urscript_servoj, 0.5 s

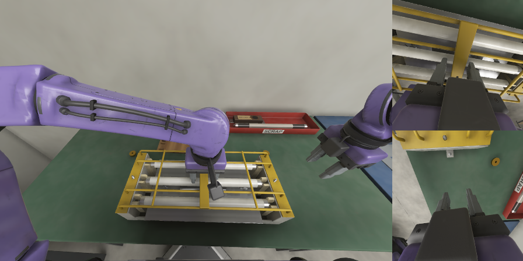R joints 127 92 87 130 -1 -156 14, 321 -354 147, 1 0 -100, 99 12 1, 42. L joints 142 15 71 117 -20 -82 106, 308 -23 104, 0 0 -100, -2 -100 0, 50. Torso joints 626. Base. Head 0 46. Camera 131 0 490, 70 0 -72, 0 -100 0
servoj([2.2095, 1.6059, 1.5237, 2.2709, -0.0109, -2.7256, 0.2384]) # right
rq_move(142) # right
servoj([2.4820, 0.2638, 1.2383, 2.0374, -0.3501, -1.4364, 1.8564]) # left
rq_move(119) # left
set_torso([0.626])
set_base([0.000, 0.000, 0.0000])
set_head([-0.0013, 0.7994])

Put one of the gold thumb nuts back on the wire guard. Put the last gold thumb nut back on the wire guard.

servoj([2.0574, 1.4106, 1.4023, 2.1385, -0.5299, -2.2452, -0.1354]) # right
servoj([2.5184, 0.2720, 1.2549, 2.0099, -0.2871, -1.4948, 1.8558]) # left
set_base([0.000, 0.000, 0.0001])
set_head([-0.0031, 0.7996])
